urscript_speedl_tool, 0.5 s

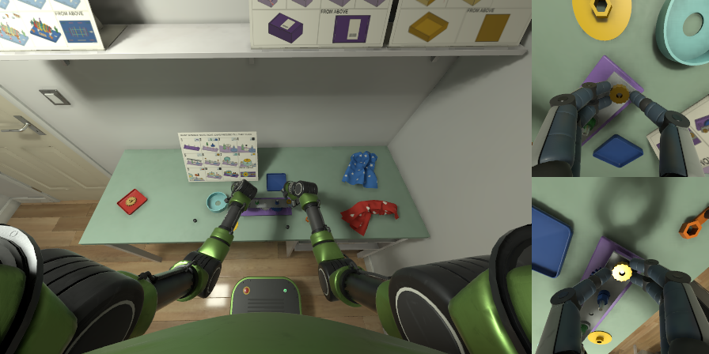R 121 919 438, -1 100 0, 60 1 -80, 25, tips 0 -22 145, 12 21 146, -12 20 147. L -125 920 433, 0 100 -1, -60 1 80, 25, tips 0 22 145, 12 -21 146, -12 -19 146. Base. Head 0 57. Camera 1795, 0 84 54, 100 0 0

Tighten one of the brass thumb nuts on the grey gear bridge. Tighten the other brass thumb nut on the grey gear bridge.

speedl(in_tool([0.001, 0.000, -0.001, 0.00, 0.00, -0.02]), a=5) # right
rq_move(179) # right
set_thumb([0.000, -0.007, 0.000]) # right
set_index([0.000, 0.005, 0.000]) # right
set_middle([0.000, 0.013, -0.002]) # right
speedl(in_tool([0.000, 0.000, 0.000, 0.00, 0.00, 0.00]), a=5) # left
rq_move(178) # left
set_thumb([0.000, 0.009, 0.000]) # left
set_index([0.000, -0.007, 0.000]) # left
set_middle([0.000, -0.011, 0.000]) # left
set_base([0.000, 0.000, 0.000])
set_head([0.00, 0.00])
